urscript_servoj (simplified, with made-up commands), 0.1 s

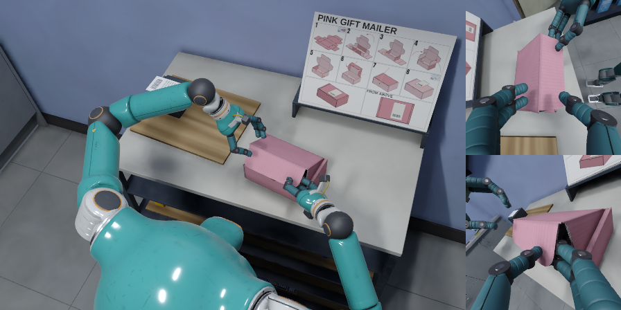R joints 25 37 -19 126 58 -53 115, 445 -46 982, 50 78 -38, 58 -62 -52, 0, tips 0 -10 144, 12 9 148, -12 4 146. L joints 70 60 -42 111 92 -75 56, 468 95 1050, 19 -51 -84, -97 4 -25, 48, tips 0 33 146, 12 -32 147, -12 -32 146. Torso joints 484. Base. Camera -239 -370 2129, 47 37 -80, 52 -85 -8
right: servoj([0.4344, 0.6377, -0.3351, 2.1992, 1.0153, -0.9310, 2.0016])
right: rq_move(255)
right: set_thumb([0.000, -0.010, 0.144])
right: set_index([0.012, 0.009, 0.148])
right: set_middle([-0.012, 0.004, 0.146])
left: servoj([1.2166, 1.0405, -0.7281, 1.9294, 1.6086, -1.3103, 0.9786])
left: rq_move(158)
left: set_thumb([0.000, 0.033, 0.146])
left: set_index([0.012, -0.032, 0.147])
left: set_middle([-0.012, -0.032, 0.146])
set_torso([0.484])
set_base([0.000, 0.000, 0.0000])

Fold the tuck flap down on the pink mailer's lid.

right: servoj([0.3539, 0.6124, -0.3731, 2.2119, 0.8590, -0.7876, 1.8599])
right: set_thumb([0.000, 0.011, 0.134])
right: set_index([0.012, -0.018, 0.133])
right: set_middle([-0.012, -0.009, 0.138])
left: servoj([1.2693, 0.9020, -0.7982, 1.8881, 1.5229, -1.3032, 1.0393])
left: rq_move(157)
set_base([0.000, 0.000, 0.0003])
